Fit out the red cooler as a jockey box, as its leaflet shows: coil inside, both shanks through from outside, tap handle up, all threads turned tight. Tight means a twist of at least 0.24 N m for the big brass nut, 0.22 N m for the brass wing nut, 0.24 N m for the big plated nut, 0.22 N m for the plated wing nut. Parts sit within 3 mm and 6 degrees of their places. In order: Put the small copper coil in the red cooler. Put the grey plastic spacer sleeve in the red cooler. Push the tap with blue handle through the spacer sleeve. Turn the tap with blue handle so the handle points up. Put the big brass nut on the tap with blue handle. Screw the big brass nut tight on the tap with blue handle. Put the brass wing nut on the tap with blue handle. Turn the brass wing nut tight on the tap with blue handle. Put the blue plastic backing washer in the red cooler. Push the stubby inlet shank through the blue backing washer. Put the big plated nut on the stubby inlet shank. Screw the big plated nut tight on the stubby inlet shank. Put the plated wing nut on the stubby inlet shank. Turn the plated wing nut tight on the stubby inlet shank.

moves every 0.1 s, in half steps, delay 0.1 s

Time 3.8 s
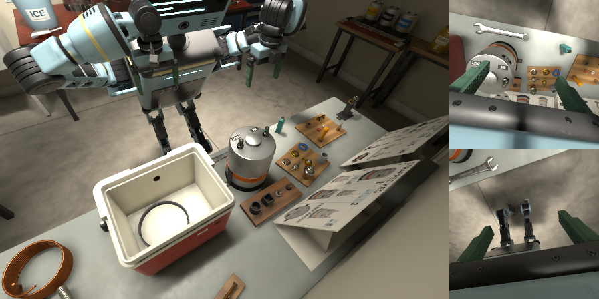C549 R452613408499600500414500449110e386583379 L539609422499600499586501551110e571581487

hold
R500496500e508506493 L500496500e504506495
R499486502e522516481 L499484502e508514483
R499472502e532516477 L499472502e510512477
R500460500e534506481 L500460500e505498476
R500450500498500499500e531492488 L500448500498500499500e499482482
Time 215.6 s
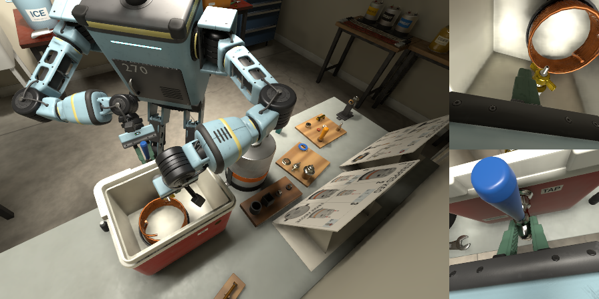C549 R444662365537574443417498444021e348629400 L471654338488595528418506444000e539594369

L450476467508500489500
L446494462506500492500
L454518465
L465534474
L485540486
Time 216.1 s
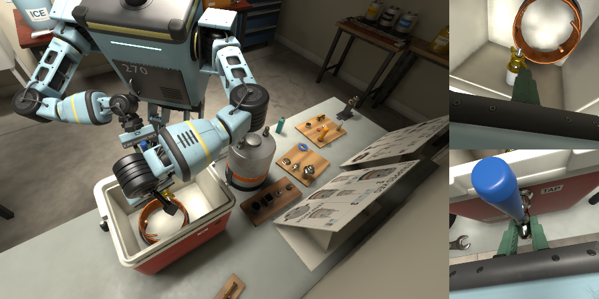C549 R444662365537574443417498444021e348630400 L459649330497594534419518444000e519591361

L500534497
L512512507
L521492516
L532480524496500505500
L543484532494500508500e576486522
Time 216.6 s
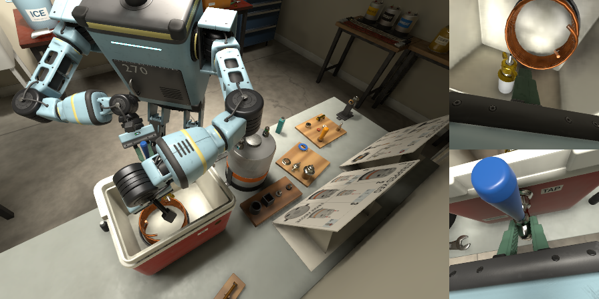C549 R444662365537574443417498444021e348630400 L459654330496594534419517444000e519594362

L551498536490500513500e587494530
L548512533491502516500e582506537
L535534524492502514500e563518532
L520552513493502512500e539524522
L510554507497500508500
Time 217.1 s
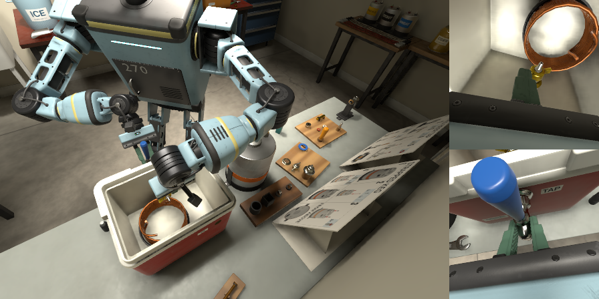C549 R444662365537574443417498444021e348629400 L470655338486596526418503443000e539594369

L503536502498500503500
L502506501500500500500
L502476501504500495500
L499448502507500490500
L493436500510500487500
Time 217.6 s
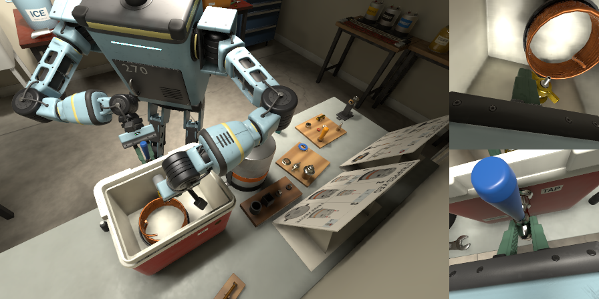C549 R444662365537573443417498444021e348630400 L472660339483595525418501443000e542597371

L477440488509498484500
L461456476509498484500
L450478467508500489500e418482466
L446496462506500492500
L454516465
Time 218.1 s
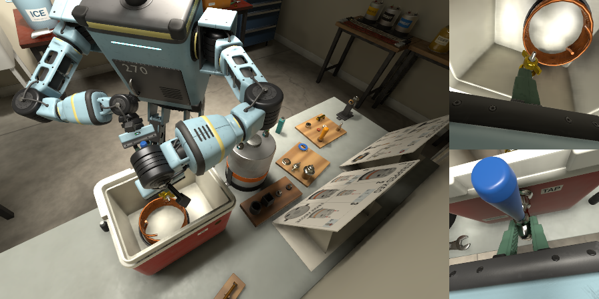C549 R444662365537574443417498444021e348630400 L464648334495594533419515444000e528591364

L466532475
L485540486
L500534497
L511512506
L519492514499500502500
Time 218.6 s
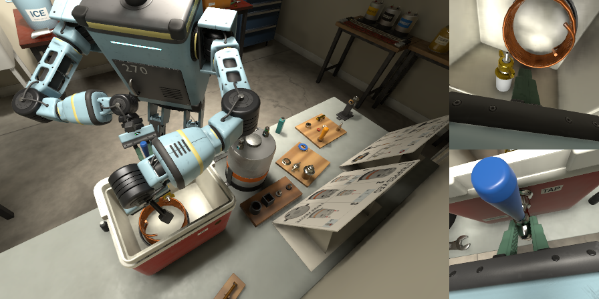C549 R444662365537574443417498444021e348630400 L457655329497594534419518444000e516594361

L532482524496500505500
L545484534494502508500
L551498536492502511500e586494532
L548512533491500516500e584502535
L535534524492500514500e564514531
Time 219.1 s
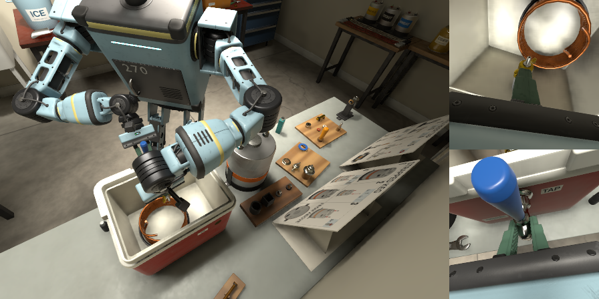C549 R444662365537573443417498444021e348630400 L466652335491595530418510444000e532593366

L522554514494502511500
L509550504496502509500
L503538502496500505500
L500522500
L500508500500500500500
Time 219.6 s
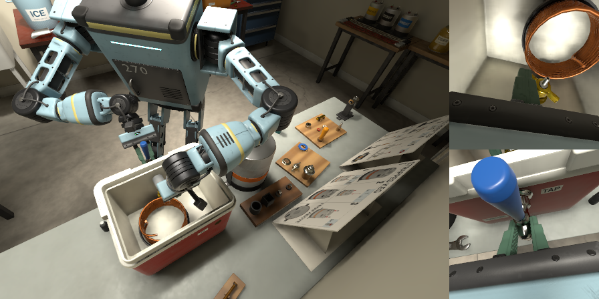C549 R444662365537573443417498444021e348630400 L472663338482595524417498444000e542598371

hold
hold
L500486500501500498500
L500470500504500495500
L499450502506500492500
